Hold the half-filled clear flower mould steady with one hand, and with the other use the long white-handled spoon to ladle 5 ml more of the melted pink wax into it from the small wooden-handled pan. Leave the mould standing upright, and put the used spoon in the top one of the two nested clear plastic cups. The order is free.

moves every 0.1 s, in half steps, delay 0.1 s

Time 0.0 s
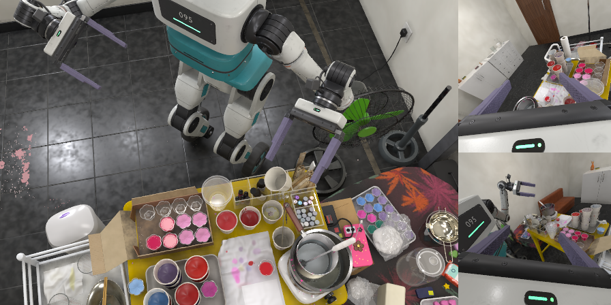C564 R417732430584532456446540426128e365765511 L537736352454540421428535560128e585777431

hold
R500494500 L500494500
R500480500e500480500 L500480500e502480499
R500464500e500464500 L500464500e500464500
R500456500e500456500 L500456500e500456500
R500458500e500458500 L500458500e500458500
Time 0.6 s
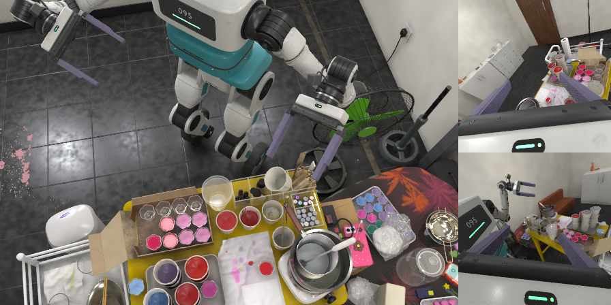C564 R417724430584532456446540425128e365758511 L537727352454540421428535560128e586770431

R500466500e502462504 L500466500e498464505
R500480500e502478504 L500480500e496480506
R500494500 L500494500
hold
hold
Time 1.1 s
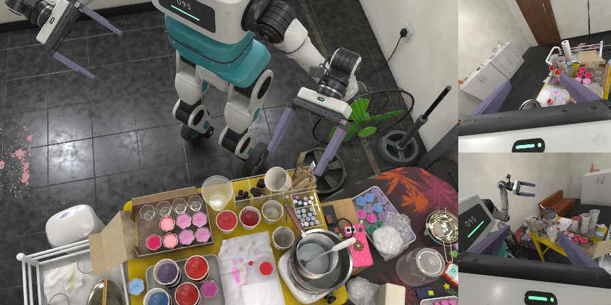C564 R417720429584532456446540426128e365753511 L537724352454540421428535560128e585765431

hold
L499500498
L496504491501498502500
L492508477503494501492
L485516456503486503500
L476524436505480506483
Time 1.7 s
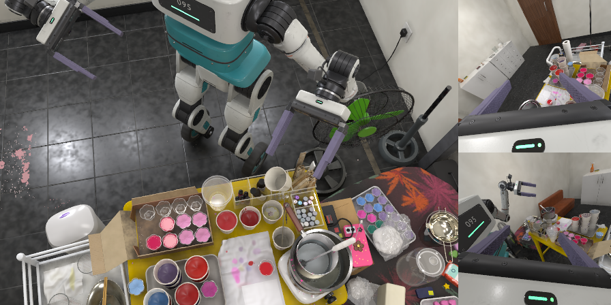C564 R417720430584532456446540426128e365753511 L536726346458541419424533557128e586764430

L468530418508476507500
L465534406508472507477
L464538404509468509500
L463540407509468509491
L467534421506474508500
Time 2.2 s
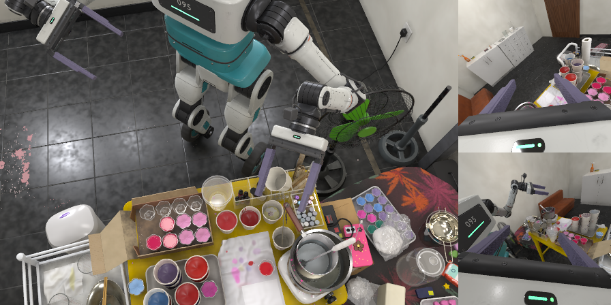C564 R417720430584532456446540426128e365753511 L526736321477546414410523536092e588751416

L471530436505478506500e503434448
L473528444505480506491e501422449
L480530445505480506500
L484532446505478506500e453510453
L482534449506478508496
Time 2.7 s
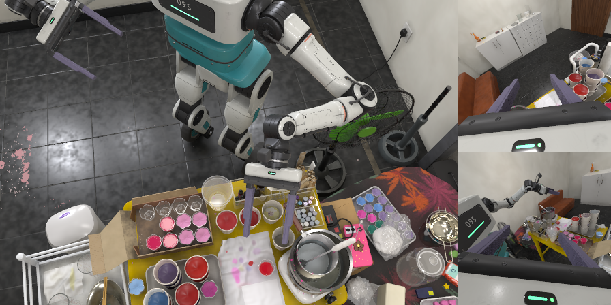C564 R417720430584532456446540426128e365753511 L521744306492549413403517519083e583740401

L485542456506476508500
L494550468508472507500
L506558480509470509500e450526481
L514560487509468509497e472506486
L518562496509468509500e485490485
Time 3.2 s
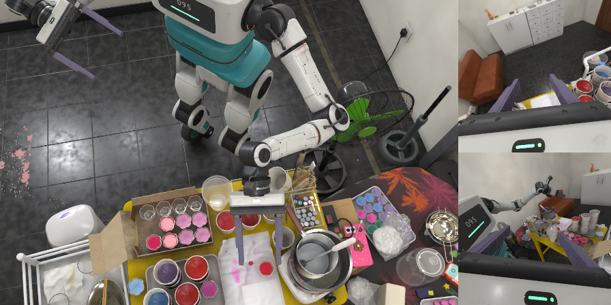C564 R417720430584532456446540426128e365753511 L519758297510556418401508494076e568748394

L519562503509468509500e489486485
L520562504510468509500e485490485
L518562507511468510496e478496486
L514562511511468510500e474504490
L510564513510468509500e470508492
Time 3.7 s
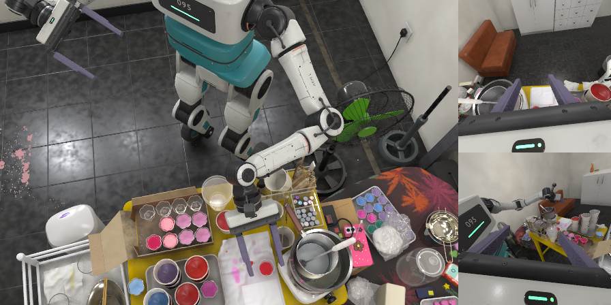C564 R417720430584532456446540426128e365753511 L525777298530566431408501461072e563746390

L507564516510468509500e470510492
L506564519509468509497e471504489
L501564522509468509500e470498487
L499562522510470509500e469494485
L495562524510470509500e467494486
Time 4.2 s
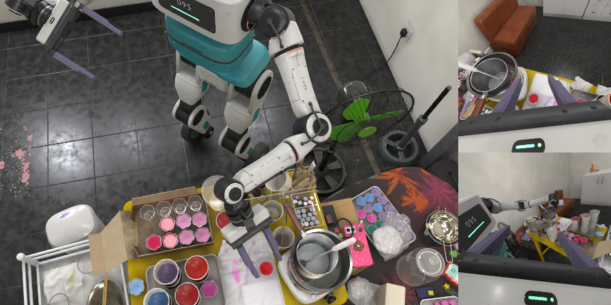C564 R417720430584532456446540426128e365753511 L526793303542573447423499437069e554747387

L493560527510468509497e466494487
L493556527509470509500e466496489
L491552524509472509500e466500493
L493540518508480507500e473500494
L496526511504488505500e485498496
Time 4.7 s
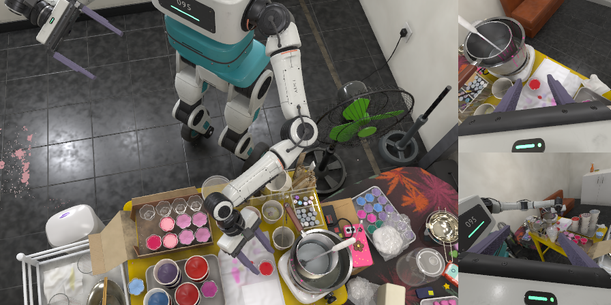C564 R417720429584532456446540426128e365753511 L524809310549581468445500417066e545746384

L498512505501494502500
hold
hold
L504512498
L506524495e497498499
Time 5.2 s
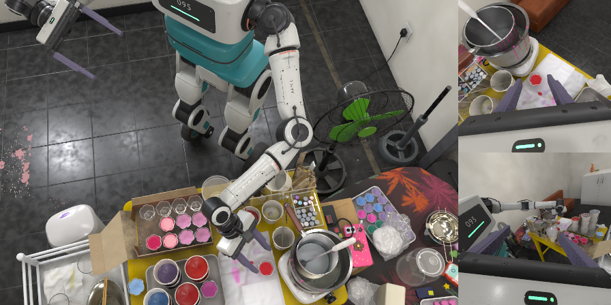C564 R417720430584532456446540426128e365753511 L524811311549582469447500415066e544747384

L509540491e492498497
L513550490
L513554490
L515550489
L514542492
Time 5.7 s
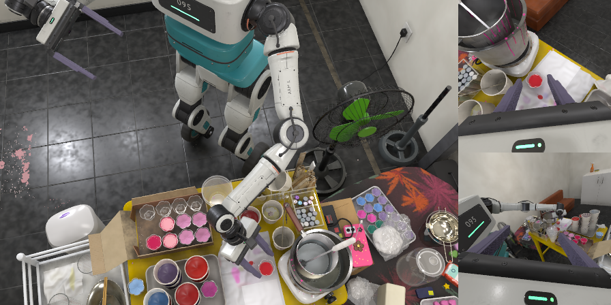C564 R417720430584532456446540426128e365753511 L528825308549582470447500415066e540749384

L512534492
L512524492
L508518494
L505510496
hold
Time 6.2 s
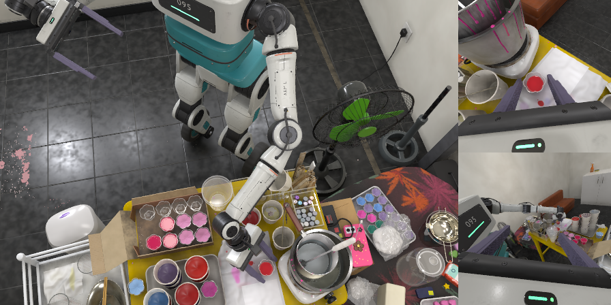C564 R417720430584532456446540426128e365753511 L530831306549582469447500415066e537751385

L500500500
hold
L500500500500500500497
L500500500500500500496
hold
hold
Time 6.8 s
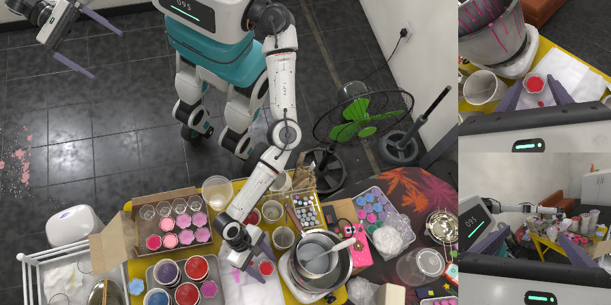C564 R417720430584532456446540426128e365753511 L530832306549582469447500415062e538751385

L500500500500500500497
hold
L500500500500500500497
hold
L500500500500500500497
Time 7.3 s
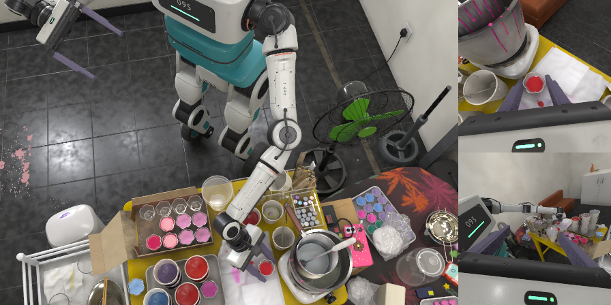C564 R417720430584532456446540426128e365753511 L530832306549582469447500415056e538751385

hold
L500500500500500500497
hold
hold
L500500500500500500497
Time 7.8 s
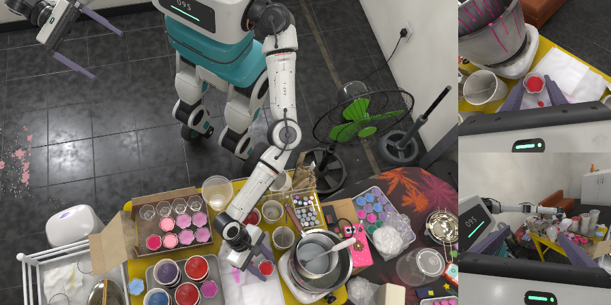C564 R417720430584532456446540426128e365753511 L530832306549582469447500415051e538751385

hold
hold
L500488500
L500474500
L498456501500500500497
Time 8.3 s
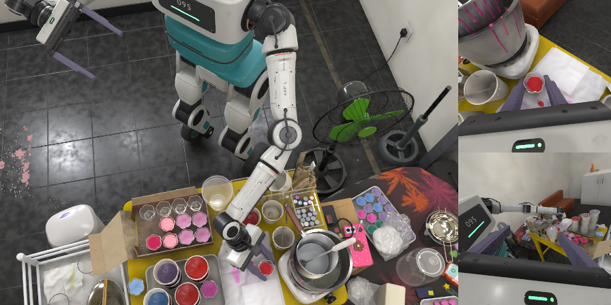C564 R417720429584532456446540426128e365753511 L530830306549582469447500415049e539750385

L496440500501500502496
L496430502500500500508
L495426504502504499500e528466490
L491422509502510499508
L485420515502518499500
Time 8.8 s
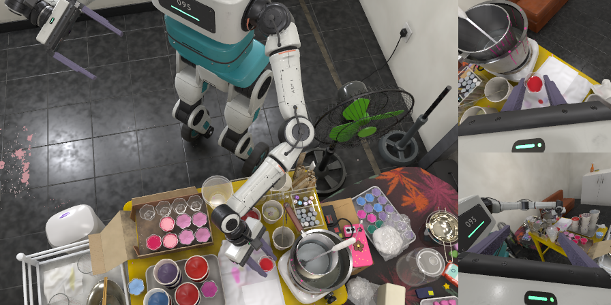C564 R417720429584532456446540425128e365753511 L529809307547582467443500418047e548742383

L481424522500526500500
L479430527500530500500
L478438530502532499500
R502502499 L477444528502534499500
R509508490498502501500 L478452525502534499500
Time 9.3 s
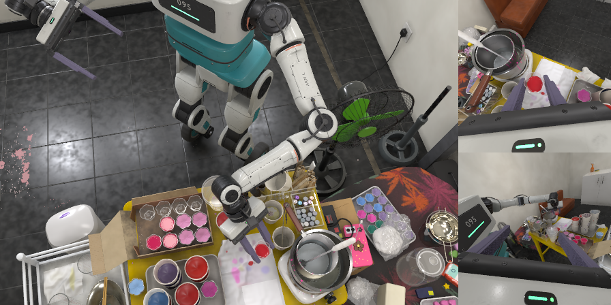C564 R417720429584531456447540425128e365753511 L523790315536582455422500438047e562735385

R518514481496502502492 L478460525500534500500
R527524468492504501500 L478468525500534500500
R539534456490506502486 L478472525502532499500
R548542446488506503500 L478478525503532501500
R554548439486506504492 L479482522501534502500
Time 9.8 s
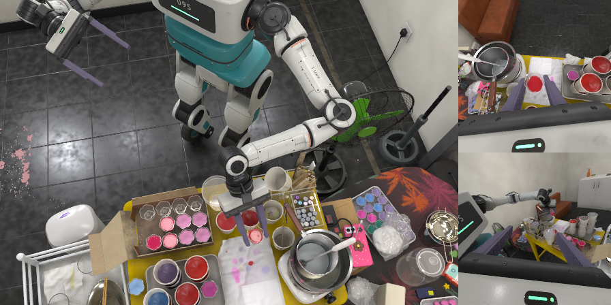C564 R425727421582530452443534425114e370759508 L517782321522582447407500463047e572729389

R557548437486508504500 L482486523500534500500
R556548435486508502494 L482488523500534500500
R555548436484508503500 L480492524500534500500
R555550436485508505493e548540476 L480494524500534500500
R556550435486508504500 L480494524501532502500
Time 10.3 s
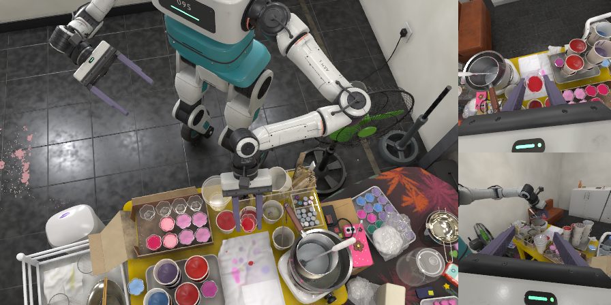C564 R442742402578525442437520425093e381769501 L511778328501581442400500498047e581725394

R556550435486508504493 L482496523503532501500
R555550436486508504500 L481496526502534499500
R555548436486508504494 L481496526500534500500
R557548437486508504500 L483496525500534500500
R558550439488508503495 L481496526500534500500
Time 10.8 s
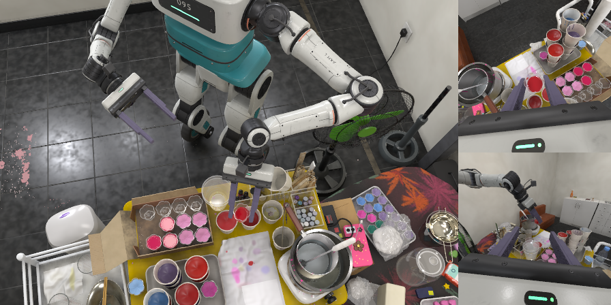C564 R457754386573519435433509427080e395777494 L507777335485582445404500527047e588720400

R561550440488508503500 L481494526500534500500
R561548440490508502497 L482494528501534502500
R564546443492506501500 L484496527501534502500
R569544447495504502500 L484496527500532500500
R567540455e560502469 L485496524500530500500
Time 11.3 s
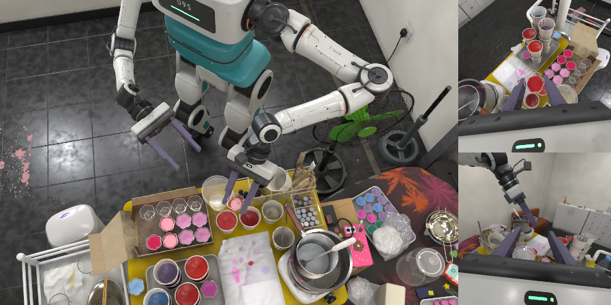C564 R475767370570514430429501430072e411780485 L502776342468582452418500557047e592715405

R560534462 L486498522500526500500
R545526473 L489498516500520500500
R525516482 L491498510500514500500
R512508492 L496498506
hold
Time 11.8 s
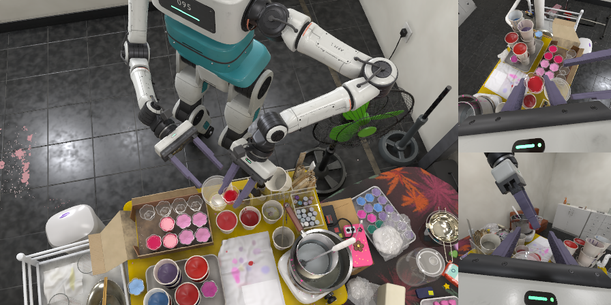C564 R487773362569514429428500430072e419779480 L498775347459582459430501572047e594713407

hold
hold
hold
hold
hold
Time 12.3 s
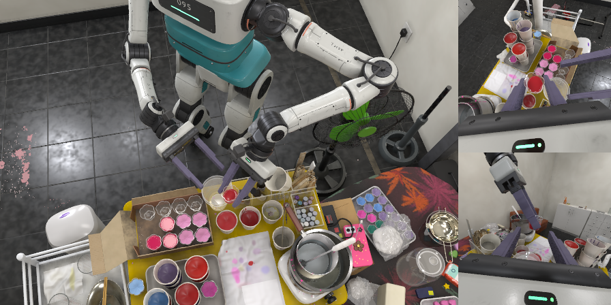C564 R487773362569514429428500430072e420779480 L498775347459582459430500572047e594713407

hold
R507502492
R515502485
R526502475
R532504468
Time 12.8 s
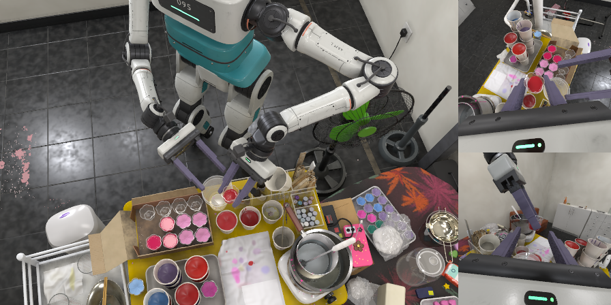C564 R491774358569514429428500430072e422777477 L498775347459582459430501571047e594713407

R535504465
R534504467e518476466
R521502479e485476472
Re455474478
Re445470481
